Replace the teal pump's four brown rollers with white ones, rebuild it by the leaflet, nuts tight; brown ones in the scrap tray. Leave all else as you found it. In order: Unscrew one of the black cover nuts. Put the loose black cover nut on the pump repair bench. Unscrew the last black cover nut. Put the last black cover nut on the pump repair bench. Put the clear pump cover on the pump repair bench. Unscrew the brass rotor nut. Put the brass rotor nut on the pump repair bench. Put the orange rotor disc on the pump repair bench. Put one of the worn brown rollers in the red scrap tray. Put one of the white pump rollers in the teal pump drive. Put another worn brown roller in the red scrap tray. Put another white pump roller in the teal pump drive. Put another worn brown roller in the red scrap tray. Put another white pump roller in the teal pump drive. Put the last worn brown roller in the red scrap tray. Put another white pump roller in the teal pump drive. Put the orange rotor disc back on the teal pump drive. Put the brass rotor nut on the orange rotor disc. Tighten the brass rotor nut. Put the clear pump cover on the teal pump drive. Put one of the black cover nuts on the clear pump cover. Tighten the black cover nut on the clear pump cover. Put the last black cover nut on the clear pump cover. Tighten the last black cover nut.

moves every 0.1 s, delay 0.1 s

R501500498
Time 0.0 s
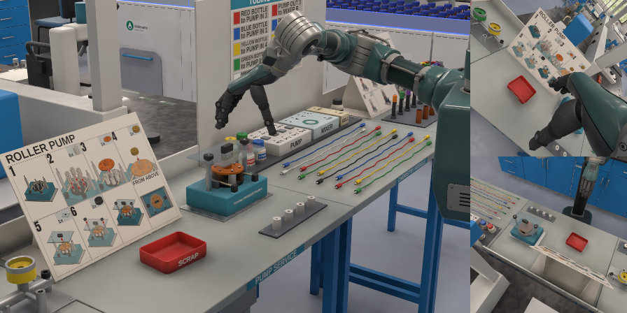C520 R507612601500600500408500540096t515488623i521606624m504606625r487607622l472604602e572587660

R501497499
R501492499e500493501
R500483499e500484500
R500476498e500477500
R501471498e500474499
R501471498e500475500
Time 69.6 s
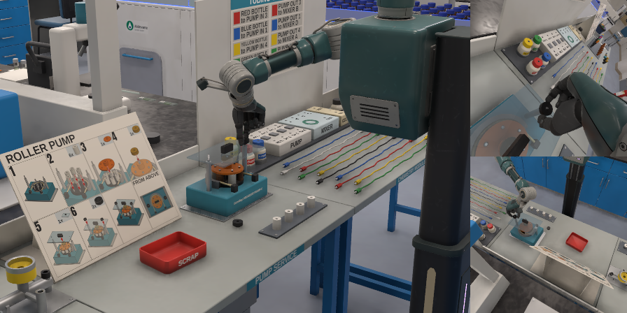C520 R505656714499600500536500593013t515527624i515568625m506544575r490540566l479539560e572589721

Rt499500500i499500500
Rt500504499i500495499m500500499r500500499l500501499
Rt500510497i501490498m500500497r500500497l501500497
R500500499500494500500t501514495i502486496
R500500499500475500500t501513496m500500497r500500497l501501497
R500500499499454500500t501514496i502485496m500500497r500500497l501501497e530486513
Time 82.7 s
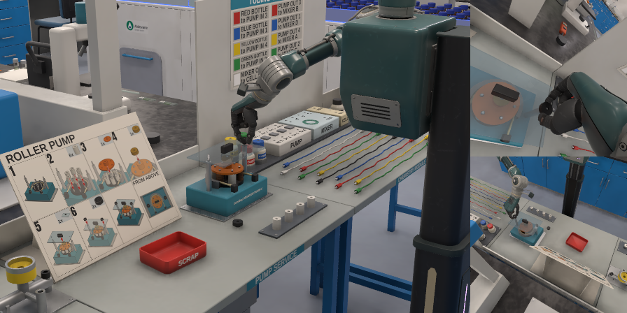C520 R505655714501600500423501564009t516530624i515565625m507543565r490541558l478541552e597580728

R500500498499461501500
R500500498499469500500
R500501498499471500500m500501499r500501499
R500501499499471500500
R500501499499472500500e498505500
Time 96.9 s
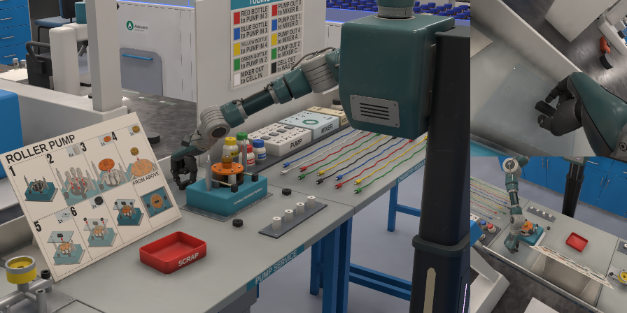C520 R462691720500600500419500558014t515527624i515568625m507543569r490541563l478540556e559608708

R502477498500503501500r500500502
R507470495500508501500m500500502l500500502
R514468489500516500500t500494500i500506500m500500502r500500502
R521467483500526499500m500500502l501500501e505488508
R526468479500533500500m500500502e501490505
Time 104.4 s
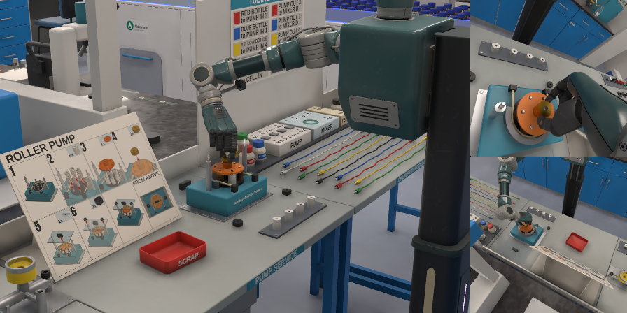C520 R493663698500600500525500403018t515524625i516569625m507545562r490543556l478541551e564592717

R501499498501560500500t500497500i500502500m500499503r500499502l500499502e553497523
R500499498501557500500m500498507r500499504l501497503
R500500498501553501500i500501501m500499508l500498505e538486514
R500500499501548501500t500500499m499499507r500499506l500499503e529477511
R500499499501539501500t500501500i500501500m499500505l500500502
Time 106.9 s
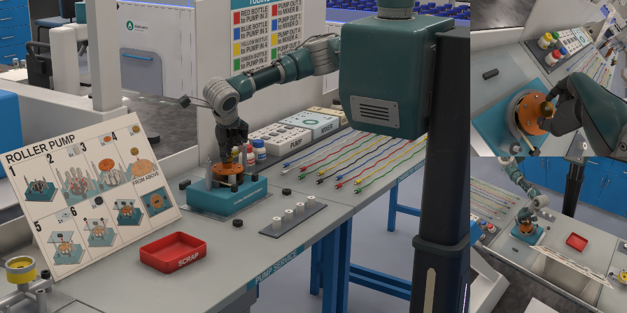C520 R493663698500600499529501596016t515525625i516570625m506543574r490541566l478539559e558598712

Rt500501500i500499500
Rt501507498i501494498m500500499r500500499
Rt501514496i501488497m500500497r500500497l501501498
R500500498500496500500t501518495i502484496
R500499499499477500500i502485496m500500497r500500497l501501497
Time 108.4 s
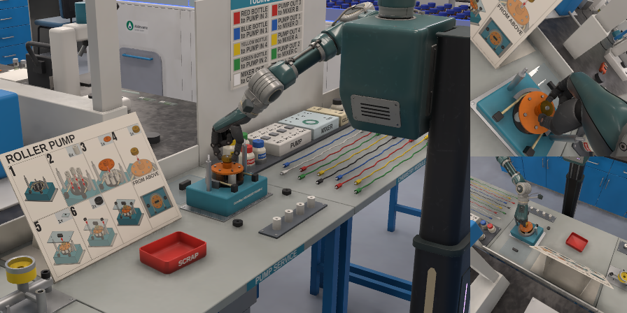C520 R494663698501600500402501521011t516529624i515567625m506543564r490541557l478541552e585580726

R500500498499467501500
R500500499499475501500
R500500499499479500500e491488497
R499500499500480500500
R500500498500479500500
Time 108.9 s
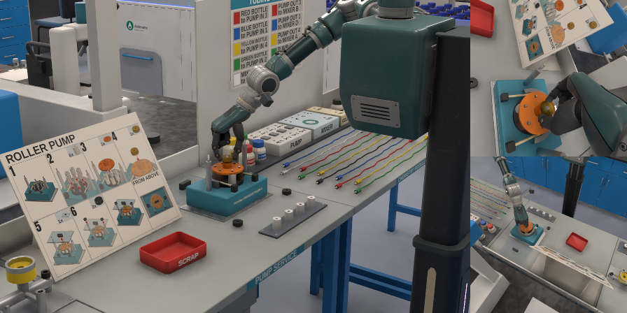C520 R494663698501600500404500471012t515528624i515567625m506544563r490542556l478542551e582569725

R500500498500477500500
R500500497500470499500e510551501
R500500497500464500500e503555497
R501500498499458500500e493546493
R501500498499451500500t499518495m500501499r499501500
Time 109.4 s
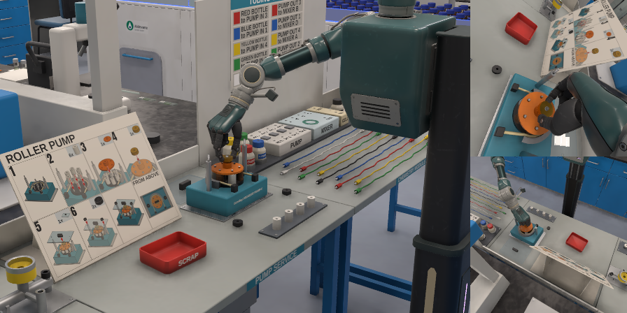C520 R493663698500600500429500430012t516527624i515566624m506544563r490542556l478542551e586585726

R500500498499444499500
R500499498499440499500
R500499498499439500500e443503474
R500499498500439500500e443496471
R500498498500443499500t500512497i502490498
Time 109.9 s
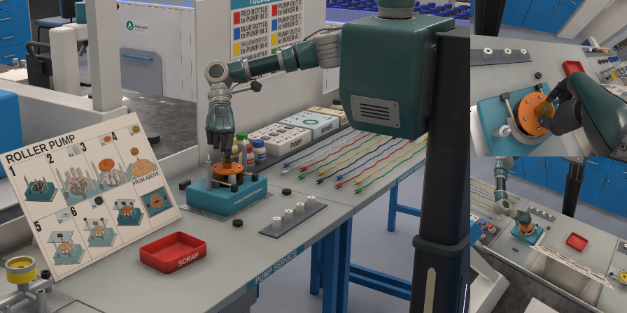C520 R494663698499600499528499404013t515528624i515566624m506545562r490543556l478542551e561593715

R500498498501455499500t500503500i501498500e460495475
R500499498501476499500t500499500i500501500
R501499499501511499500t499499500
R502500499501541499500t498498500i499502500e528503519
R502500500501557500500t499498500
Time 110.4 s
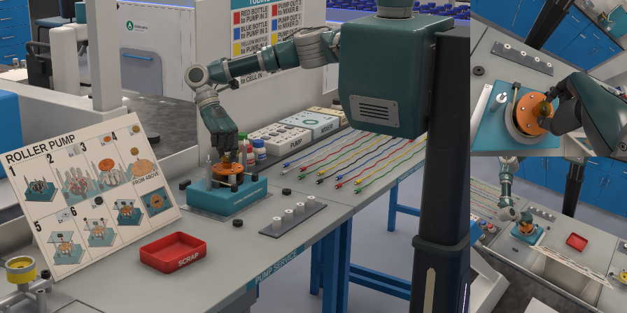C520 R493663698500600499550499414016t516525625i515567625m506545562r490543556l478542551e553592710

R502500500502560500500t500497500i500503500
R502499499501560500500t500498499i500501499e553499525
R501499498501559500500t500498500i500501500m500499504r500499502l500499501
R500499498501555501500t500499500i500501501m500499506r500498506l501498505e543489516
R500500498501550501500i500502501r500499505l500498504e533482512
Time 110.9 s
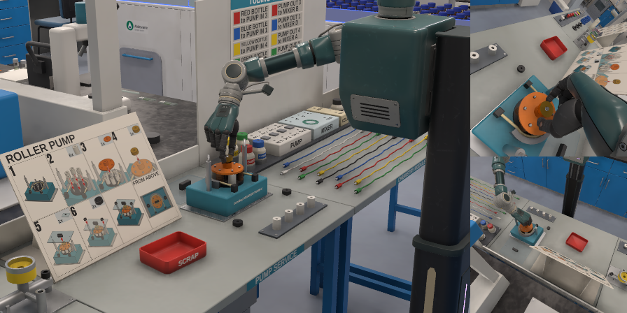C520 R494663698501600500454501411021t515522624i515570625m506544564r490542557l478541551e577592723

R500499499500543501500m500500504r500499503l501499506e523476509
R500499499500535501500r500500502
R500499499500529501500m500500502r500500502l501499504
R501499498501526500500m500500502r500500502l500500502
R501499498501526500500m500500502r500500502e496478500
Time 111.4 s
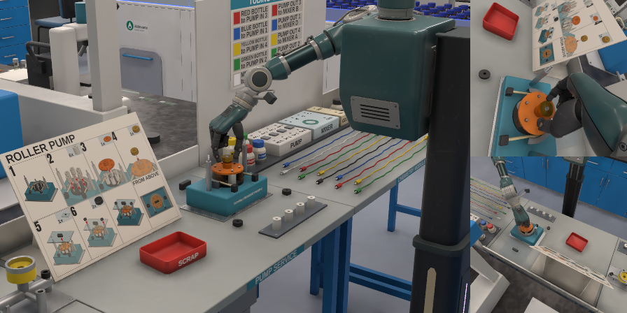C520 R494663698501600500408501461022t515521625i515572625m506544570r490541563l479539559e587580727

R501499497500526500500m500500502r500500502
R500499497500526500500m500500502r500500502
R501501498500526500500m500500502
R500500499501526500500m500500502r500499501
R500500499501533500500m500500502e499518499
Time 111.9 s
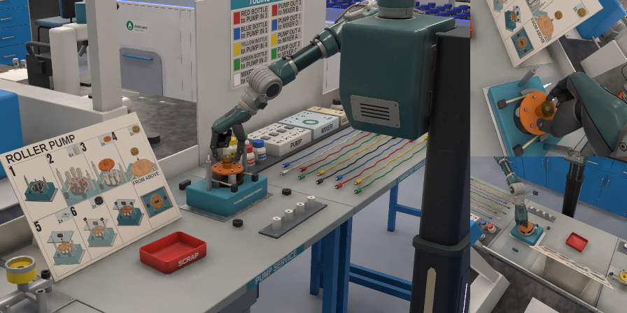C520 R494663698501600499400501499022t515521625i515572625m506544573r490541565l478539559e587578727

R499499499501543500500
R499499498501552501500e478520493
R499499499502557500500
R499499499502559500500e458517485
R499499499502559500500
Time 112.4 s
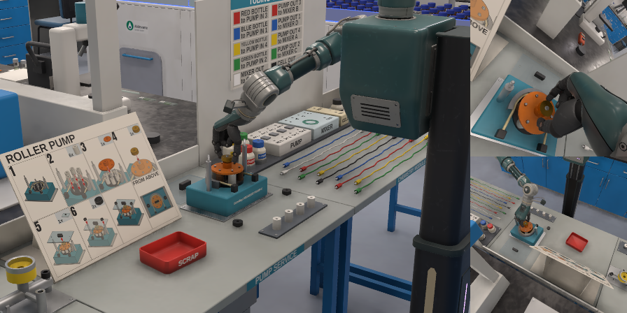C520 R494663698500600499431501572021t515521625i515572625m506543574r490540566l478539559e581588724

R500499498501559500500e457519478
R501500498501559499500
R501500498501555498500t500506500i500495500e463516475
R501500498501546498500e468502480
R501499498501533499500t500506500i500494500e477493487
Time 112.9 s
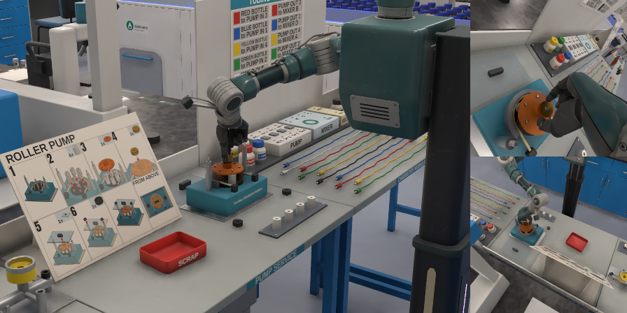C520 R493663698500600500521500598018t515524625i515570626m506543574r490540566l478539559e561597714

R501499498500517500500t500501499i500498499
Rt501507498i501493498m500500499r500500499l501500499
Rt501513496i502486496m500500497r500500497l501500497
Rt502516496i503483496
R500499498500497499500m500500497r500500497
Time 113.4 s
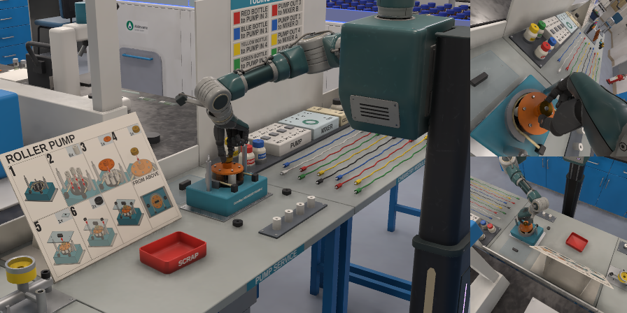C520 R494663698500600499542501591012t515528624i516567625m506544572r490540563l479539557e555596710

R500499499500479499500t501516496m500500497r500500497l501500498e508491508
R500499499500457500500t501515496i501484495m500500497l501501498
R500499499499444501500m500500497r500500497l500501498e532479524
R500500499499440500500m500500497r500501497l500500498
R500500498499440500500e542481523
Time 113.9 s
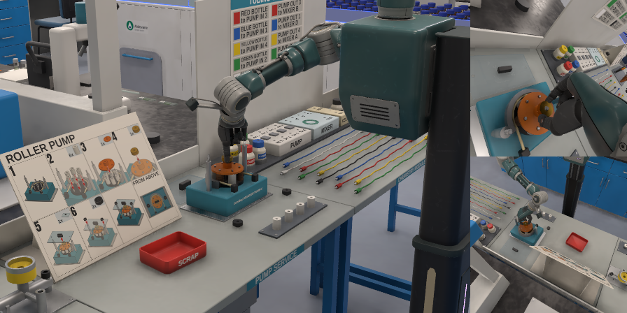C520 R494663698500600499485501599012t515528624i515566625m507544568r490540560l479540554e562591716

R501500498499440500500m500500497r500501498l500501498
R501500498499440500500e543482517
R501500498499441500500
R501500498498446501500m500501498r500501498l500501499e527480508
R501501498498453501500
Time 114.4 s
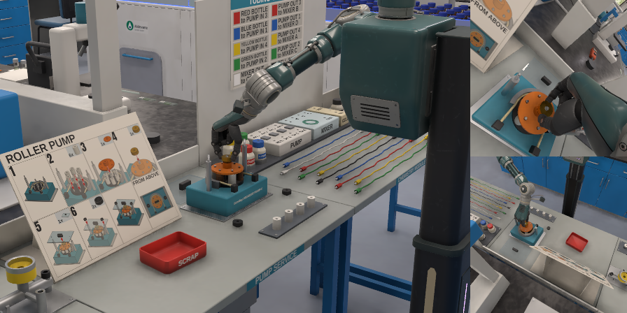C520 R494663698501600500405501530012t516528624i515567625m507544564r490541557l478541552e584579726

R501501498498459500500
R500500498499467500500r500502499
R500500498499475500500
R500500499499479500500
R500500499500480500500e499501500
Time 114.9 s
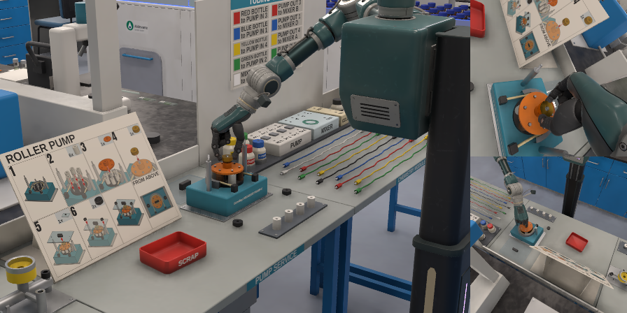C520 R494663698501600499403501476012t515528624i515567625m507545563r490543556l478542551e582568725

R500500498500480500500
R501500497500479500500
R500501497500472500500e511547502
R500500497500465500500e507552499
R501500498499459500500e495550494
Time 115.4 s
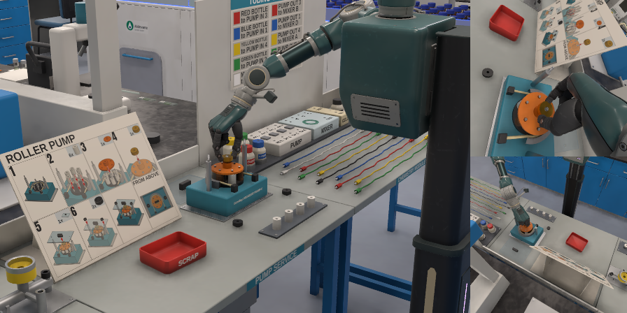C520 R493662698501600500422501437013t516527624i515565625m507545563r490543556l478542551e585584726

R501500498499451500500t500517495
R501500498499444500500
R500500498499440500500
R500499499500440500500e443503476
R500499498500440499500
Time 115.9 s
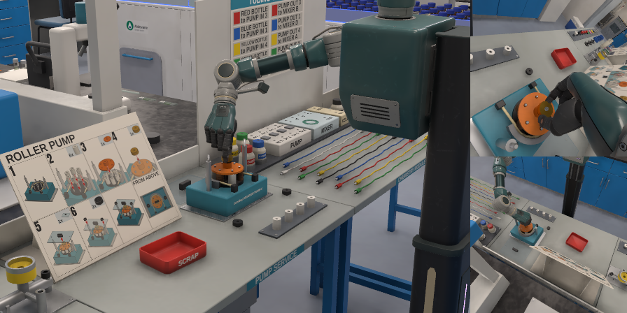C520 R494663698500600499494499400013t515527624i515565625m507545563r490543556l478542551e573594721

R500499499501441499500t500512497i502489497e446493469
R500499499500452499500t500504499i501496499
R500498499501470500500t499500500i500501500
R500499499501505500500t499499500i500501500
R501500499502537500500t499499500i500502500e524501517
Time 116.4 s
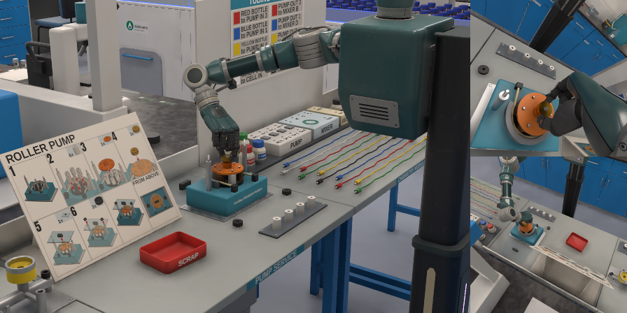C520 R493662698500600499564499423015t516525624i515567625m507545563r490543556l478542551e552592709

R502501500502555499500t499498500i500502500
R502500500502559500500t500497500i500503500e549499528
R500500499501560500500t500497500
R500499498501560501500i500502500m500499503r500498502l500499502e552494522
R500499498501556501500t500499500i500502500m500499507r500499504
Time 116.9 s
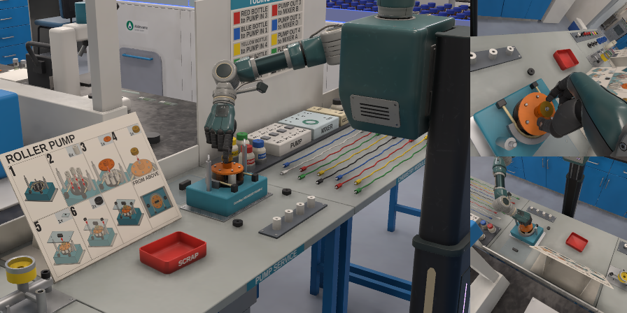C520 R494663698501600500476500403021t515522624i515570625m507545563r490543556l478542551e571592720

R500499499501551501500m500499508r500498507l501498505e535482513
R500500499501544501500m500500506l500499504
R500499499501536501500m500500505r500499503l500500503e514477506
R500499498500529501500r500500502l500500502
R500499499500526501500r500500502
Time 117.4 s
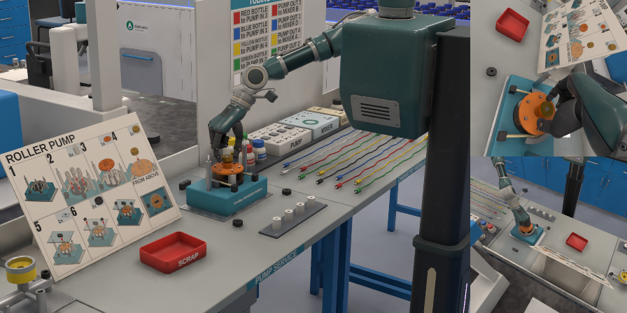C520 R494663698501600500415501447021t515521624i515572625m507543573r490541563l478540557e587584726

R501499499501525500500e497476501
R501499498501525500500r500500502l500500501
R500499497500525500500
R501500497500526500500r500499501
R501499499500526500500l501499501e503514500
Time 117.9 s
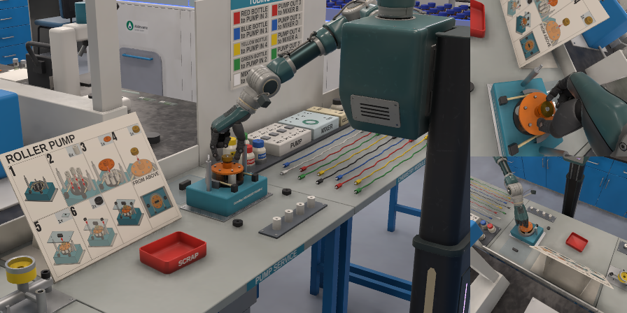C520 R494663698501600500401501487021t515521624i515572625m507543574r490541565l478540558e586576727

R500500499501529500500
R499500498501538500500
R499500498501548500500e484522495
R499499499501555501500e471518491
R499498499502558500500
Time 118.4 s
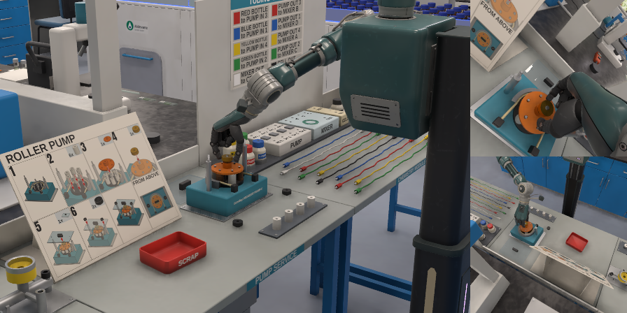C520 R494663698501600499413501550021t515521624i515572625m507543574r490540566l479539559e585585726

R500499498502560500500e455518482
R500499498502560499500
R500500498501560499500e457519476
R501500498501558499500t500503500i500498500
R501500498501550499500t500505500i500496500e468508479
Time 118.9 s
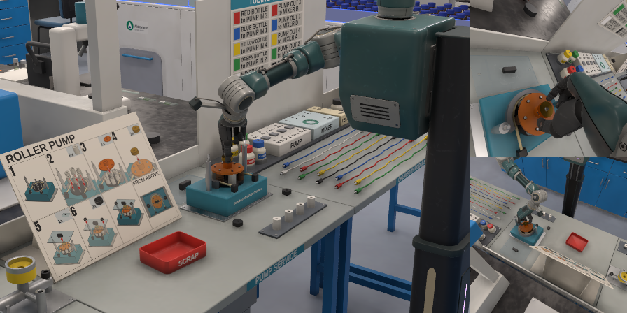C520 R493662698499600499497501600021t515521624i515572625m507543574r490540566l479539559e565594717

R501500498500539499500t500505500e475501484
R500498499500522499500t500505500i500496500
R501500498500509499500t500504500i500496500
Rt500502500i500498500
Rt501508498i501493498m500500498r500501499l500500499
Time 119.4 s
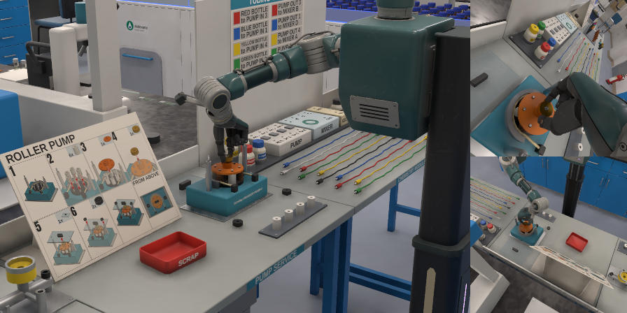C520 R493662698500600500542500591014t515527625i515568625m507543574r490540566l479539559e555596710

Rt501515496i502487496m500500497r500500497l500500497
R500500498500487500500t501517495i502485496m500500497l501500497
R500499499500465500500t501517495i502484496m500500497r500500497e516487514
R501499499499448500500m500500497r500500497l501501498
R501500499499441500500i502483495m500500497l500500498e535479524
R501500499499440500500m500500497r499500497l500500498
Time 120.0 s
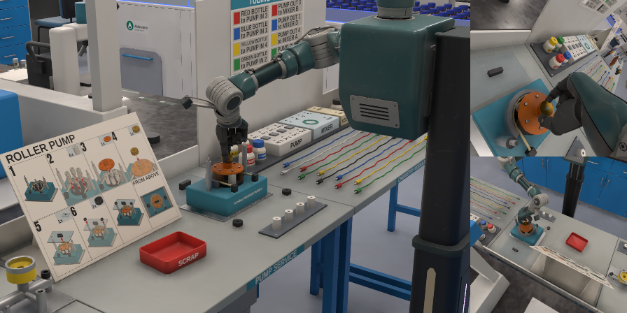C520 R494662698501600499494501600012t515529624i515567625m507543569r491540561l479540555e564590717

R501500499499440500500m500500497r499500497l500500498e544481522
R501500499499440500500
R500500498499439500500m500500497r500501498l500501498e542483515
R501501498499443501500e532480510
R501501498498450501500
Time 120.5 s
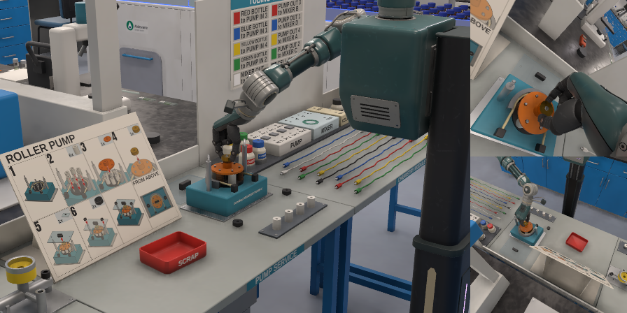C520 R494662698501600500416501554012t516528624i515567625m507543565r490540558l479540553e581583725

R501501498498456500500m500501499r500501499l500501499
R500501498499464500500
R500500498499472500500e485469495
R500500499499478500500m500501499r500501499
R500500500500481500500e491491497
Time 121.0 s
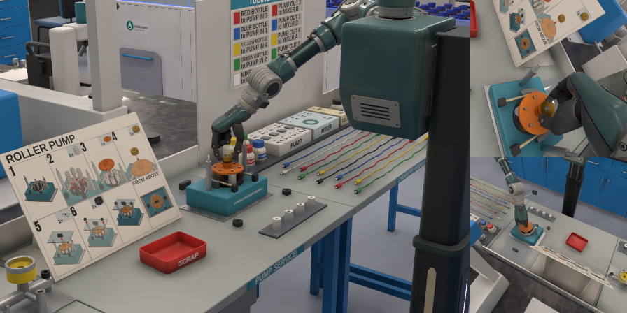C520 R494662698501600500401501485012t514529624i515567625m507544563r490541557l478541551e583570726

R500501499500482500500
R500501498499481500500
R500501498499476500500
R500501498500468500500e510554501
R500500498500462500500e503556497
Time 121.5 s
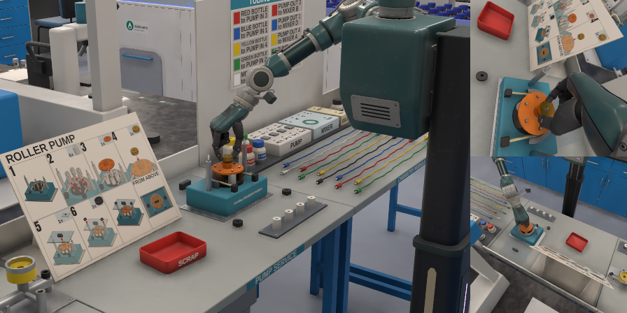C520 R494662698500600500412500453013t516528624i515566625m507545562r490542556l478541551e584574726

R501501498499455500500e488550491
R500501498499447499500
R500500498499442499500
R500500498499440499500
R500500498499439499500e443503472
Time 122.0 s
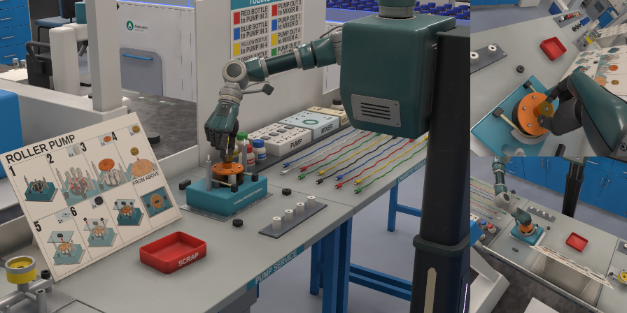C520 R493662698500600500483500402013t516527624i515566625m507545562r490542556l478541551e570595719

R500500499500439499500t499517495i503486496r499501499e444493470
R500499499500446499500t499509498i501493498r500501500
R500499499500459499500t499500500i499500500r500499500
R501499499501487499500t500499500i499500500r500499500
R501500498501522499500t499498500i500501500e515500509
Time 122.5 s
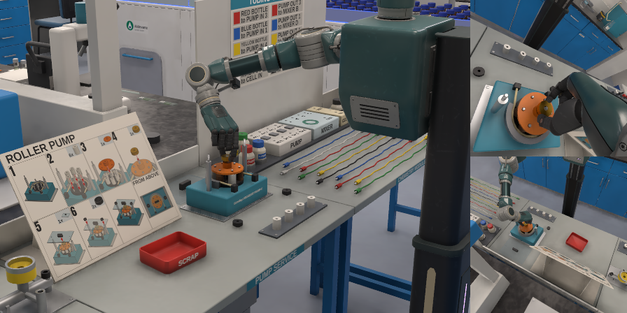C520 R493662698500600499561499421014t517527624i515567625m507545562r490542556l478541551e553593709

R502500499501548499500t499498500i500501500
R502500500501558500500t499497500i500502500
R502500499501560500500t500497500i500503500e553500527
R501500498501560500500t500497500i500502500m500499502r500500502l500499501
R501499498501559500500i500502500m500499506r500499504l501498503
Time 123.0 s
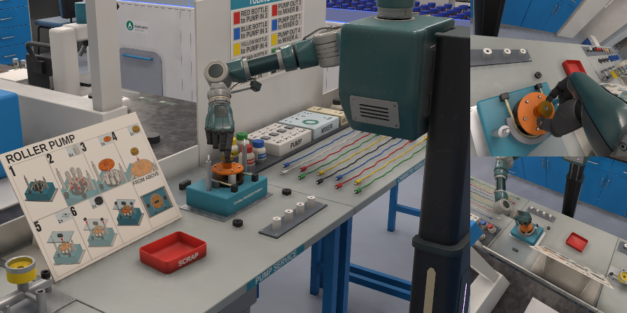C520 R493663698500600500496500400019t516523625i515569625m507545562r490542556l478541551e569593719

R500499498501557501500l501498505e542487515
R500499498501551501500t499500500i500501500m499500506r500499506e529470512
R500499498500539501500i500501500m499500506e511464507
R500499499500529501500m500500502r500500504l500500502e501466503
R500498499500523501500m500500502r500500502l500500502
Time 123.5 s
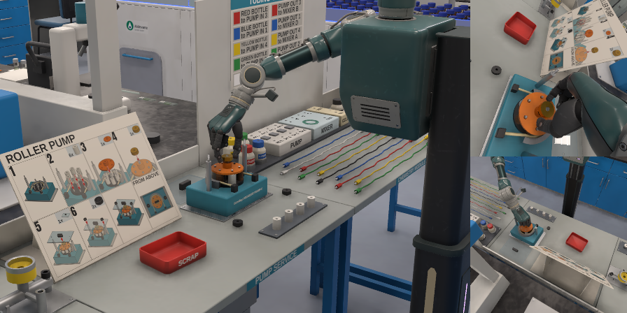C520 R494663698501600500420501440022t515521625i515572625m506544570r490540563l479539556e585583726

R501499499501522500500m500500502r500500502e492471498
R501500499501522500500l500500502e491475497
R500499498500522500500m500500502
R501500497500522500500
R500499498500522500500
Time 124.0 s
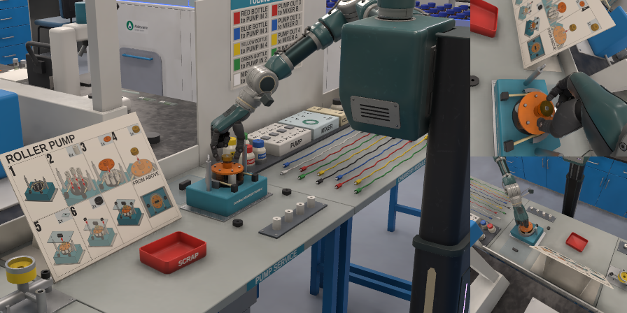C520 R494663698501600500403501475022t515521625i515572625m506544573r490540566l478539559e583570726

R500500498501522500500
R500499499501522500500
R500500499501529500500
R500500499501542500500
R499499498501552501500e480522494
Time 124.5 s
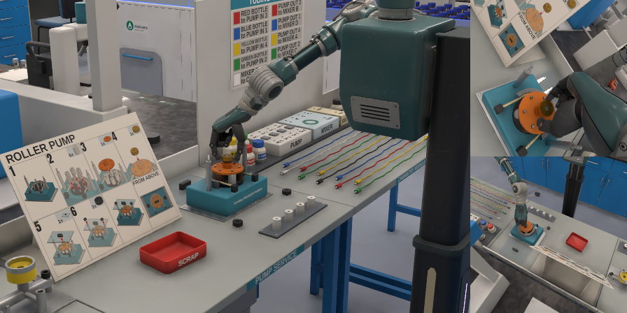C520 R494663698501600500402501522022t515521625i515572625m506543574r490540566l478539559e585580726

R499498498501557501500
R499499498501559500500e458515485
R500501498501560499500
R500499499502560499500e455516478
R501500498502559499500
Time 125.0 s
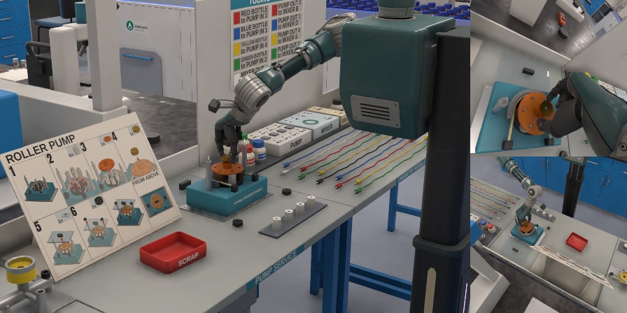C520 R493662698499600499456501590022t515521625i515572625m506543574r490540566l478539559e570587721

R501499498501555499500t500506500i500496500
R501500497500546499500e474516480
R501500498500532499500i500496500
R500500498501516499500t500504500i500496500
Rt500501500i500499500
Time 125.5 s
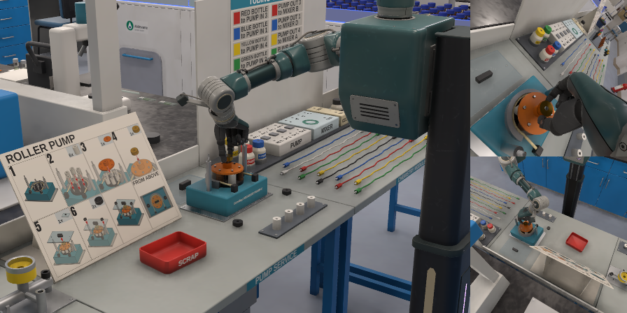C520 R494662698500600499540501591015t515526625i515569625m506544574r490540566l478539559e555596711

Rt501507498i501494499m500500499r500500499
Rt502513496i502488497m500500497r500500497l501500497
R501499499500497500500t502517495i502484495
R500499499500479500500m500500497r500500497
R500499499499458500500t501516495i502484495m500500497r500500497l501501498e522486518
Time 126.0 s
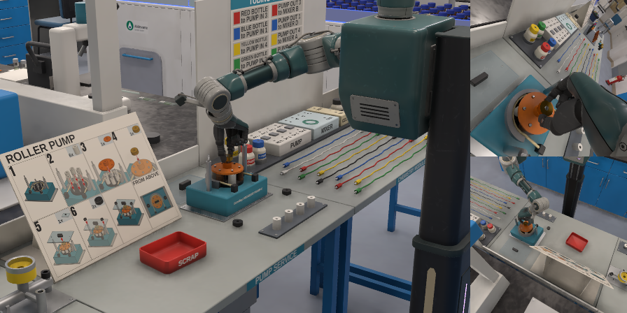C520 R494663698500600500541500591012t515528624i515567625m506544571r490540563l479539557e555596710

R501499499499444500500m500500497l501501498
R501500499499440500500m500500497r500500497l500500498e537480524
R500500499499440500500t501517495m500500497r500500497l500500498
R500500498499440500500e544480521
R500500498499440500500m500500497r500501498l500501498
